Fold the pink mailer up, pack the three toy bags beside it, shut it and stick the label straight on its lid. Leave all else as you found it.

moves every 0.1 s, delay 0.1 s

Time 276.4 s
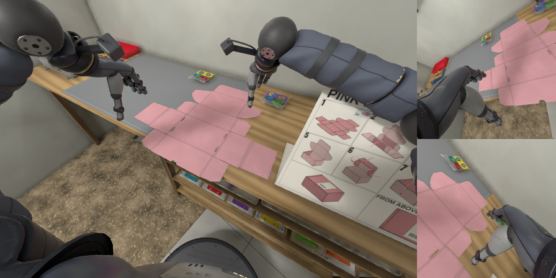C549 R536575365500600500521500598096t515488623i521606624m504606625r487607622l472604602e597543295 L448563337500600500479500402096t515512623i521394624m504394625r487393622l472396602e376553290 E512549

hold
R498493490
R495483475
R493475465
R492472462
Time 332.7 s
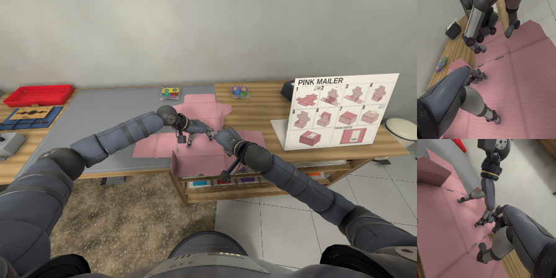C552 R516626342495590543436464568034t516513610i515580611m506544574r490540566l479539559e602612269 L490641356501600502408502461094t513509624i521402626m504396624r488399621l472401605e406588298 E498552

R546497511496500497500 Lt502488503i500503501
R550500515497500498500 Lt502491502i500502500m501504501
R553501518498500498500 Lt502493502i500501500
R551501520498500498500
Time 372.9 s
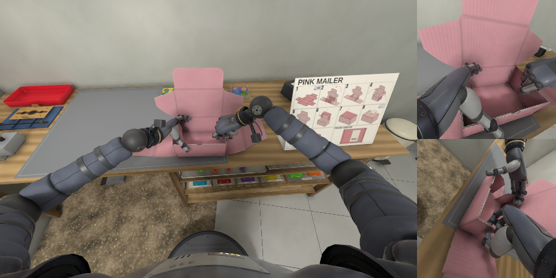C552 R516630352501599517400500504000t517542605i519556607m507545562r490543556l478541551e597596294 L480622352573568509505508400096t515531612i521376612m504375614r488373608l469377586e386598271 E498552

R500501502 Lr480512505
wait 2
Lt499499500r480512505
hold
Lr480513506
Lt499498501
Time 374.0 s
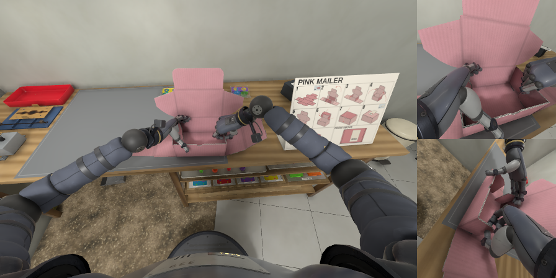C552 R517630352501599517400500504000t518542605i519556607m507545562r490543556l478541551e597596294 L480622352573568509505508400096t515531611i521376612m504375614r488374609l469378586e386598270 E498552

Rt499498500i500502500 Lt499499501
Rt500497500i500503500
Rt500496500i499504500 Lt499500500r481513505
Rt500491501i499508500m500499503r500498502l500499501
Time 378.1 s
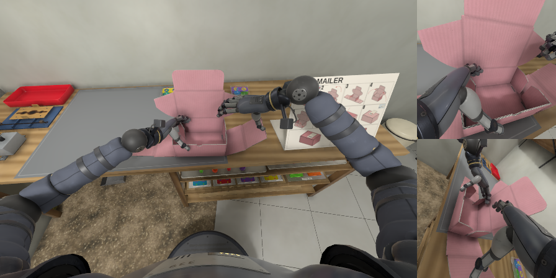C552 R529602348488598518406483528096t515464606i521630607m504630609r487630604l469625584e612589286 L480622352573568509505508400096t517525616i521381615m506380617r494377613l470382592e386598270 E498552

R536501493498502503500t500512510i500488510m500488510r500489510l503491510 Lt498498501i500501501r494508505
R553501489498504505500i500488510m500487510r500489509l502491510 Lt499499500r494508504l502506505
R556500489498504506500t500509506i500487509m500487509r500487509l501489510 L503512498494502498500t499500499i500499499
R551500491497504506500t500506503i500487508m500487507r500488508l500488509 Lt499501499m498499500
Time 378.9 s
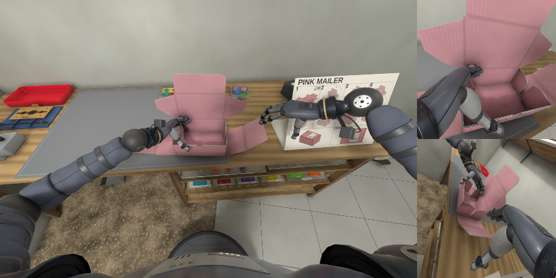C552 R563602341475596515412471538096t515481619i521602625m504602625r487604622l472603603e630579260 L480622352573568508504507400096t516525615i521381616m506382618r494381614l469384593e386597271 E498552

R525510504500502507500t500508504i500490500m500490500r500489500l500492504
R521518506502501508500t500512504i500495500m500495500r500495500l500498501
R517528508503500508500t500512502i500496500m500497500r500496500l500497501e496514492
R512533510503500508500t500510501i500498500r500498500l500496502e493520496
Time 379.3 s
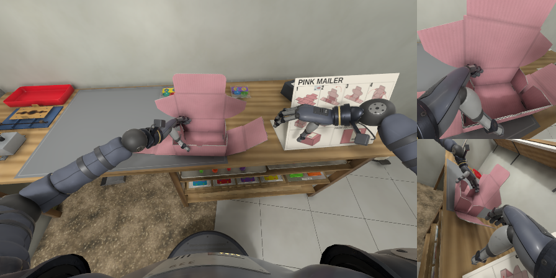C552 R573608343464592518418460540082t515493624i521591626m504591625r487592622l473594607e632580253 L480623352573568508504507400096t516526615i521381616m506382618r494381614l469384593e386597271 E498552

R506532509503500507500t500511500
R500529508502500505500t500504501i500496500m500498500
R495527507501500503500t500502500i500499500m500500501
R491524506501500502500t500501500i500501500m500501500r500501500l500501499
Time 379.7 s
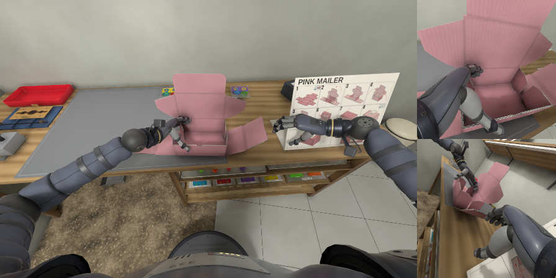C552 R573620346456587521421452538072t515501625i521588626m504589625r487590622l472591608e627590253 L480622352573568508504507400096t516526615i521381616m506382618r494381614l469384593e386597271 E498552

R487517506
R482505507501499501500t500500499i500501500m500500499r500499500l500501500
R474488507502498501500t500504500i500497500m500498500r500499500
R469477507503497501500t500501500i500499500m500499500
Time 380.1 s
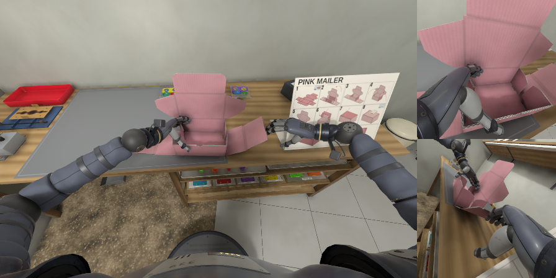C552 R567623348454586522422449536072t515503624i521590626m504590625r487590622l472593608e625594254 L480622352573568508504507400096t516526615i521381616m506382618r494381614l469384593e386597271 E498552

R468473506503496501500t500501500
R468475506503496501500t500501500r500499500l500498501
R468480507503496502500t500501500e493502517
R466487507504495502500e489506518
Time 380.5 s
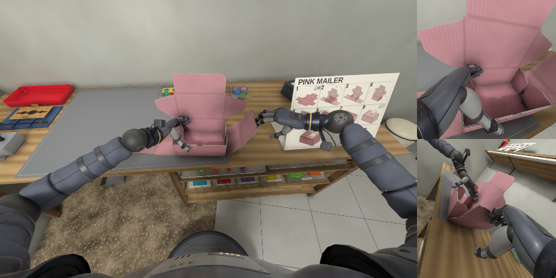C552 R552611350452584523421446529069t515505624i521589626m504588625r487589622l472591609e622594262 L480622352573568508504507400096t516526615i521381616m506382618r494381614l469384593e386597271 E498552

R463493508505495502500e484511518
R467498507505496503500e484511515
R478503504502497501500m501505501e490507509 Lr494506504
Ri501506500m501506501
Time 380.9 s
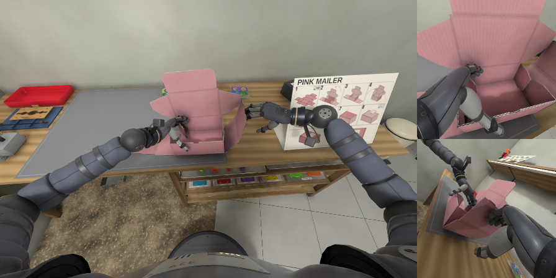C552 R541608353447581527422442521063t515505624i520583626m503584625r487589622l472590609e617598268 L479622352572568509506506400096t516526615i521381616m505381618r493379613l467383593e385597270 E498552

R493506501i502508499m501507501
Ri502509499m502508501
R495507501i502509499m502509501
R499508501i502510500
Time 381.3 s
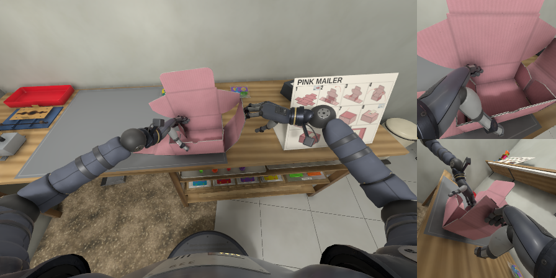C552 R541608353447580527422441521065t515505624i520585625m504586626r487589622l472590609e616598267 L479622352572569508506506400096t516526615i521381616m505381618r493379613l466383593e385597271 E498552

R504509500i502510500m502508500
R507509500
R509507500
R511505500
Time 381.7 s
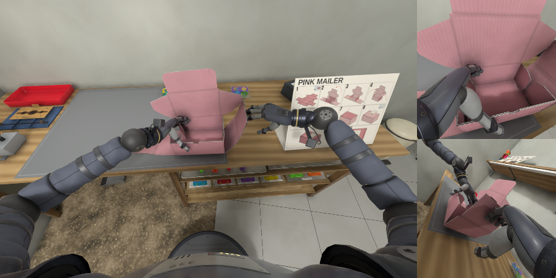C552 R544610352448581526421442521072t515505624i522592625m505592626r487589622l472590609e618598266 L480622352573568508506506400096t517526615i521381616m505381618r493379614l467384593e386597270 E498552

R511504500i500502499m500502499 L505512498
Rm500501499
R502502502i499499500m499500500
Ri499499500m499500500
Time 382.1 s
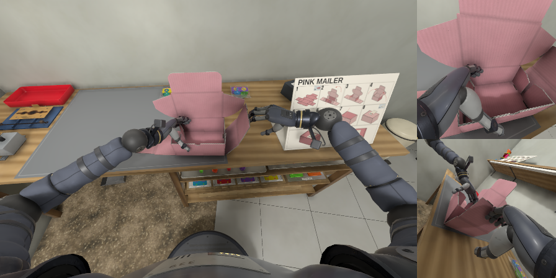C552 R547611351448581525421443521072t515505624i522593625m505591625r487589622l472590609e618598265 L480623352573568508505506400096t517526615i521381616m505382618r494380614l467384593e386598270 E498552

R500501502500500500500i499498500m499500500
Ri500497500
Rm500501500 Lt499501499i500499499m499499499r497504502l504504503
Ri500498501 L502512501t499503498i500497498m499496497r497500499l503500500
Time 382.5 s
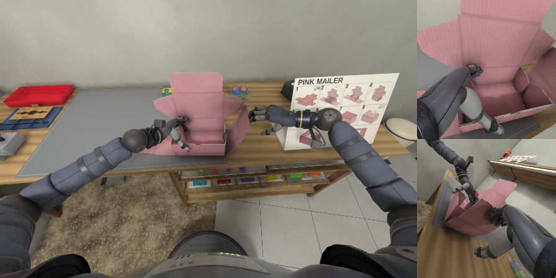C552 R547611351448581526421443521069t515505624i521590625m504589625r487589622l472590609e618598265 L480623352573568508505506400096t517526615i521381616m506382618r494380614l467384593e386598270 E498552

L503512502t499505497i500495496m498493495r497495496l502496496
L503511503t498505497i500495496m498493495r496495496l501495495
Ri500499500m500502500 L501510503t498503497r495496497l502496495
L500510502r494498498l503497497
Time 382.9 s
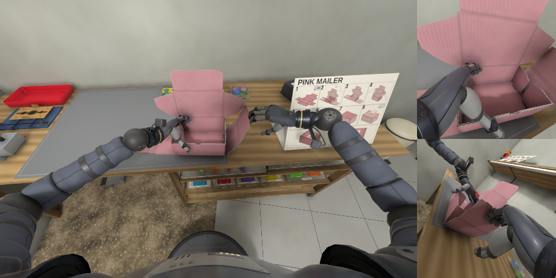C552 R547611351448581526421443521069t515505624i521589626m504589625r487589622l472590609e618598264 L481623352573568506504505400096t516532611i521375611m506374612r495373608l468379588e386597271 E498552

Lr492500500l504498497
Lt498499500l504498497
Lr491502502l505500499
R500501502 Lt497498501r490503503
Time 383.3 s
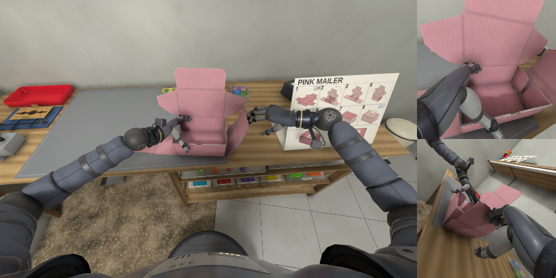C552 R547611351448581526421443521069t515505624i521588626m504590625r487589622l472590609e618598264 L481624353573568506504505400096t516535609i521375611m507373612r494371605l468377585e386597272 E498552

R499501502 Lt498498501i500502502m497502502r489504504l504500500
R494499501500501500500m500499500 Lt499493505i500503502m498502501r492509508l504506507
R487497499500503500500 L499510500r493509508
R483497498500504500500 L499511500i500502501m498502501r494509507l504507507
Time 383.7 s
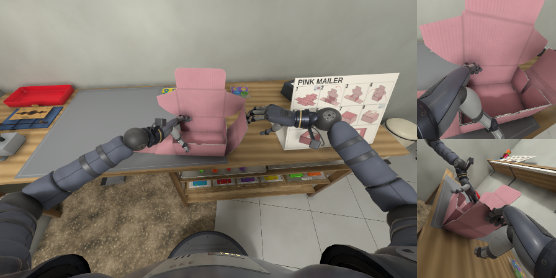C552 R545611351448581526421443521068t515505624i521588626m504589625r487589622l472590609e618598265 L481623353573568506504505400096t516533610i521377613m506375613r494372607l468378587e386597272 E498552

R484497499500503500500 L500512499m498501500
R489499500500502500500 Lt499497502
Lt498497502m498500500r493505504
Lt498497502i500501500
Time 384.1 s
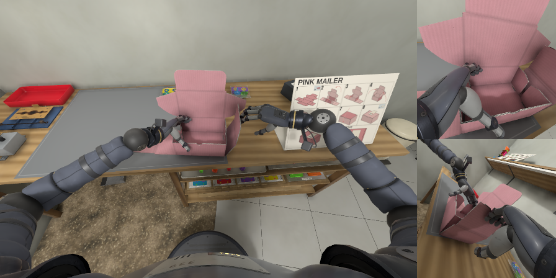C552 R540609350449581529422443525068t515505624i521588626m504589625r487589622l472590609e618598264 L481623353573568507504506400096t517529613i521378613m506377613r495376610l468381590e386598271 E498552

Lt498497502i500501501m498500501l504504504
Rm500499500r500499500 Li500501501m498501501r493505504
R489502505501499500500t500503500i500499500 Lt498497502i500501501r493506504
R472503508504498500500t500508500i500497500m500498500l500499500 Lt498497502i500502501m498502501r493506504l504505504
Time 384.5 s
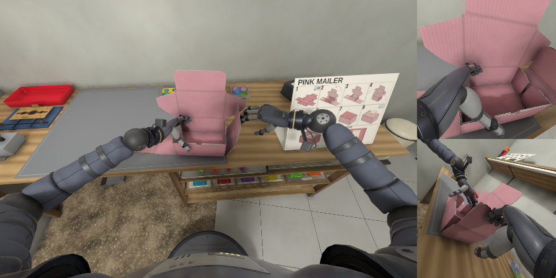C552 R540609350449581529422443524068t515505624i521588626m504588625r487589622l472590609e618598264 L481623353573568507504506400096t517527614i521379614m506377614r495377611l468381591e386598271 E498552

R463505510506497500500t500513500i500494500m500497500r500499500e484510517 L500513500t498498501i500501501r493506504
R466508509506498499500t500499500i500500499m500499500e485509514 Lt498500500
R472511507506500498500t500496500i500502500m500499500r500498500 Li500499500m498499500
R475514505506502498500t500495500i500501500m500498500r500497500l500499500 Lt498501499
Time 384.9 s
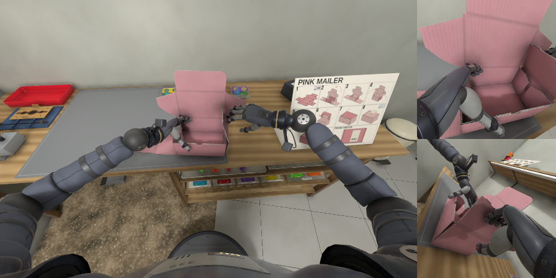C552 R524612354449579535420442516060t515510625i521585625m504586625r487588622l472589609e611603271 L480623353573568508504507400096t517527614i521380615m506379615r495378612l468382591e386598271 E498552

R476518505506502497500t500495500i500504500m500502500r500501500l501500500 Lt498501499i500499499
R477524505506501496500t500499500i500503500m500501500r500501500
R481524506506500491500t500496500i500508500m500504500r500504500l500502500 Li500499499
R486519505504500486500t500500499i500502500m500499500r500499500l500499500
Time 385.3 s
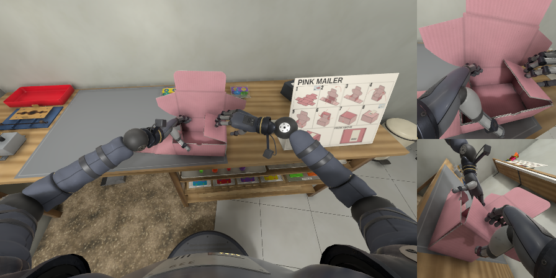C552 R515620355456579543417446512066t515507625i521589625m504587625r487588622l473590609e605607273 L480623353573568508505507400096t517528614i521379614m507378615r495378612l468382591e386598271 E498552

R491513506502499482500t500503500i500497500r500496500l500496500 Lt498501500
R494512505501498481500t501517499i500488500m500495500
R497514506501498480500r500495500l500496500
R499517506502498480500t500508500i500493500m500496500r500495500l500496500
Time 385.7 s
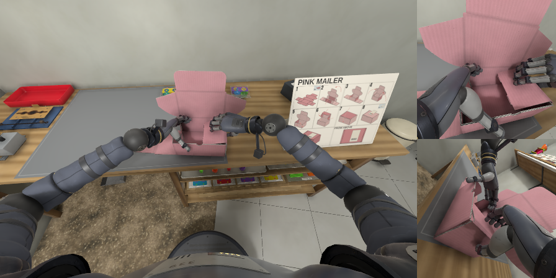C552 R514625357477586545405470509052t515516624i521583625m504584625r487584622l473585609e603604281 L480623353573568508504507400096t517529614i521379614m507378615r495379612l468382591e386598271 E498552

R500518505502497481500t500503500i500494500m500496500r500492500l500493500
R501519504501497481500t500503500i500495500m500495500r500492500l500493500
R504517504500498485500t500504500i500495500m500495500l500494500
R504513504500499490500t500504500i500495500m500496500r500496500l500496500
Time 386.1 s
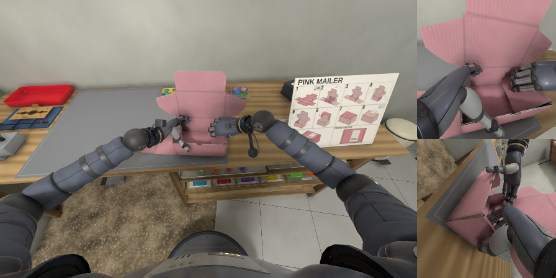C552 R515632358498588547400496505043t515520624i521578625m504579625r487575622l473577609e599602287 L481623353573568508504507400096t517529614i521379614m507378615r495379612l468382591e387598271 E498552

R505509503500499495500t500504500i500495500m500496500r500496500l500496500 Lt498500499
R505506503t500504499i500495499m500496499r500496500l500496500
R505503503t500505499i500495499m500496499r500496500l500496500
R504502502t500505499i500494500m500496500r500496500l500496500
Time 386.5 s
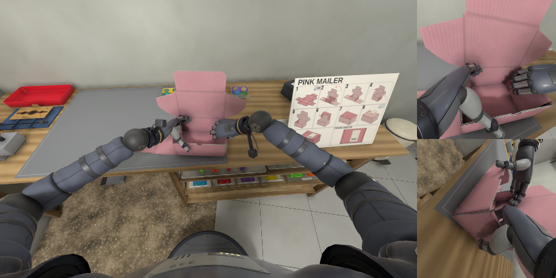C552 R517634358502588547400500504035t515524624i521574625m504575625r487571622l473573609e599601287 L480623353573568508504507400096t517531612i521379614m507378615r495379612l468382591e386598271 E498552

R503501502t500505499i500494500m500497500
R503500502t501506499i500493499m500497500r500498500l500498500
Rt501507499i500491499m500496500r500497500l500498500
Rt501506499i500491498m500496499l500498500
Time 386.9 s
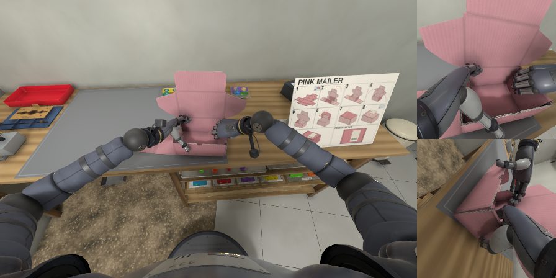C552 R518634358502588547400500504025t516532622i521573625m504571625r487568622l472570609e600601286 L481623353573568508504507400096t517531612i521379614m507378615r495379612l468382591e387598271 E498552

R501500502t500506498i500490498m500495499r500497500l500497500
Rt500507498i500489498m500495499r500497499l500497500
R501499503t500508498i500488498m500495499r500497499
Rt500508498m500495499r500497499
R502499502t501511497i499487497m500494499l500499500
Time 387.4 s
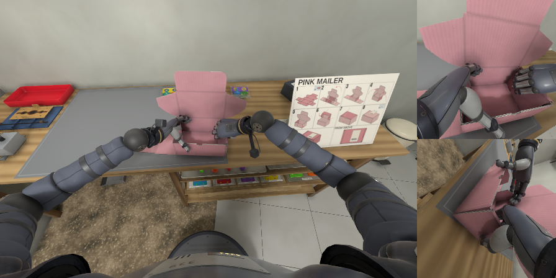C552 R518634358502588547400500504021t516534622i521571626m504569625r487566622l472566609e600601286 L481623353573568508504507400096t517531612i521379614m507378615r495379612l468382591e387598271 E498552

Rt501513496i499486497m500494498l500498500
R501499502t501514495i499485496m500493498
Rt501515495m500492498r501497499
Rt501516494i500484496
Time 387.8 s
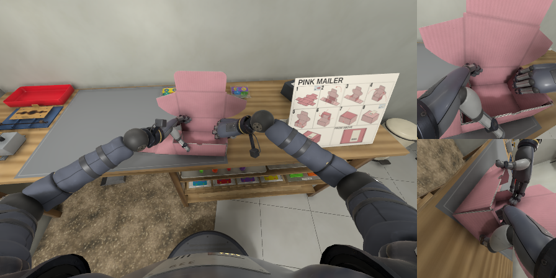C552 R518633358502588547400500504019t516534622i521570626m504568625r487566622l472564609e600601286 L481623353573568508504507400096t517531612i521379614m507378615r495379612l468382591e387598271 E498552

Rt501517494l500499500
Rt501518493i500485496m500493498
Rr500498500l500498500
Rt501519493i499486496m500494498
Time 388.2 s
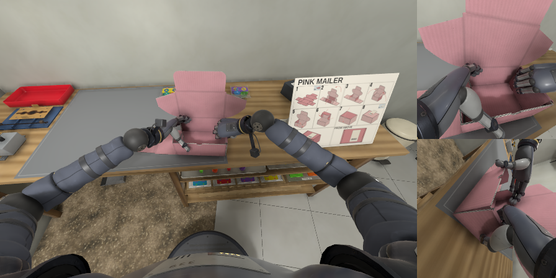C552 R518633358502588547400500504014t516536622i521566625m504565625r488564621l472563609e600601287 L480623353573568508504507400096t517531612i521379614m507378615r495379612l468382591e386598271 E498552

Rt502520492i499486496m501494498r500498500
Rt502522491i499486496m501493498r500498499l500499500
Rt502523490i499487496m500493498r500498499l500498500
Rt502523489i499488496r500498500l500497500
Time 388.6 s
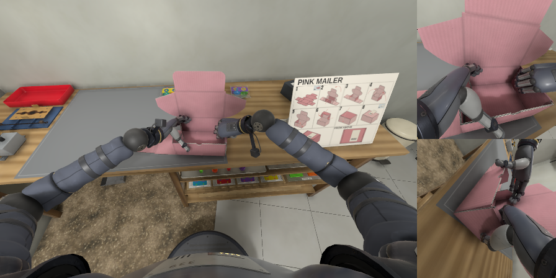C552 R518633358502588547400500504004t516540622i521559624m505560624r488562620l472562609e600601286 L480623353573568508504506400096t517531612i521379614m506378615r495379612l468382591e386598271 E498552

R497501501t502524488i499487495m500494498r500499500
Rt503526487i500486495m501493498r500499500l501498500
Rt503527487r500498500
Rt503528486i500485495
hold
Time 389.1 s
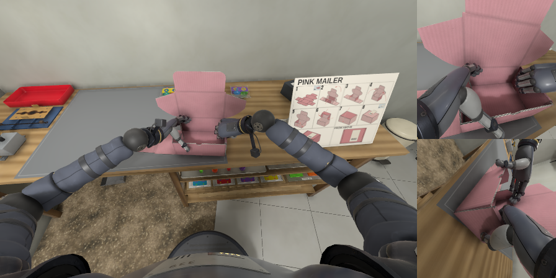C552 R518633358502588547400500504003t517540622i522559625m505559624r488560621l472560609e600601286 L480623353573568507504506400096t516531612i521379614m506378615r495379612l468382591e386598271 E498552

R497502502t502524489i498487496m500494498r500498499
R497506502t501519491i498490496m499496498
R497510502t501516494i499492497m499497499r500499500l500499500
R498514502t500514495i500494498m500498500
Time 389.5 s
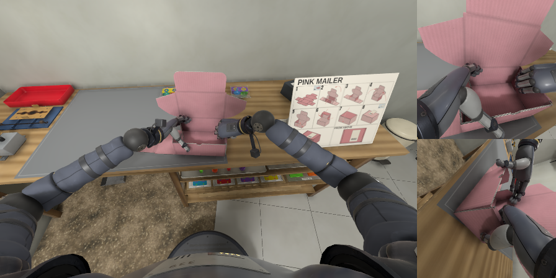C552 R518634358502588547400500504004t516539622i521558625m504559624r488560621l472559609e600601286 L480623353573568507504506400096t516530612i521379614m506378615r495379613l468382591e386598272 E498552

R498518502t501512496i500495499m500499500r500501500
R499521502t501511496i500496499r500499500
R499521502t503511496
R499522501t503510497i500494498m500498499r500500501l500499500
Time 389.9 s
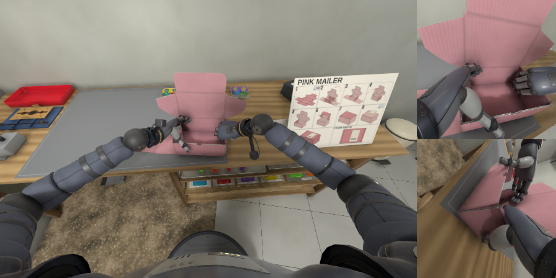C552 R518637359501588548400499504005t513538623i521558625m504559625r488559621l472559609e600602286 L480624353573568507504506400096t516530612i521379614m506378615r495379613l468382591e386598272 E498552

R499525502
R500524501i499495498r500499500 L501512501
R501523501l500499500
hold
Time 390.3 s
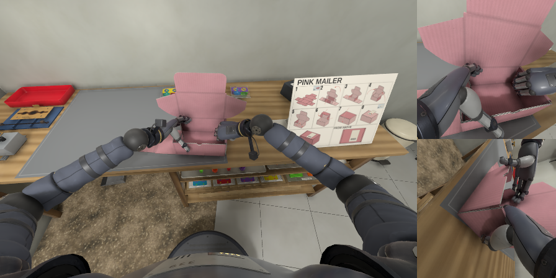C552 R518637359501588547400498505005t513536623i520556624m504558624r488559621l472558609e600602286 L480624353573568507504506400096t516530612i521379614m506378615r495379613l468382591e386598272 E498552

Ri500497499
Rt503509497
R501519502t501503499i500499500 L501510501
R501515502t500499500i500501500m500501500r500501500l500501500 L500508501
R501509502t500498500i500502500m500502500r500502500l500503500 L500504500
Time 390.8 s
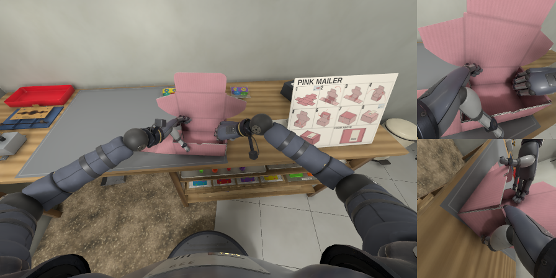C552 R518637359501589546400499504006t512535623i520556624m504557624r488558621l472557609e600602286 L480623353573568507504506400096t516530612i521379614m506378615r495379613l468382591e386598272 E498552

R501503502t500497500i500503500m500504500r500504500l500504500 L499499499t500498502
R501495502501497499500t500496500i500504500m500505500r500505500l500505500 L494486497t500493504i500503502m498502501
R501487502501493499500t501494501i500506501m500506501r500507500l500508500 L488472494497501499500t500493504i500504502
R501478500501489500500t502495501i500506501m500505501l500508500 L482463492502505502500t500493503i500504502
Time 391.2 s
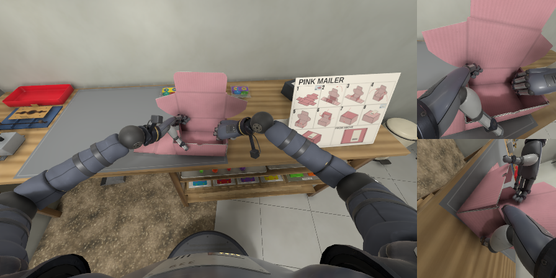C552 R518635357500589546400500501014t512532623i520560624m504562624r488563621l472562609e600601285 L479619351574568504503502400096t515526615i521380615m504379615r491383615l468385594e384595270 E498552

R501474499501487500500t503503501i501499501m500499501r500497500l500497500 L476463491506511507500t500493503i500504502m500503501r497500501l503502502
R501482499501491500500t502506500i501500500m500496500r500496500 L472467493508515512500t500493503i500504502m500503501r497500501l503503503
R500493500m500496500l501494500 L470471495510518515500t500494502i500504502m500503501
R500500500t501506500i500502500m500495500r500496500l501494500 L467475496511520515500t500507497i500497499m500500501r500503502
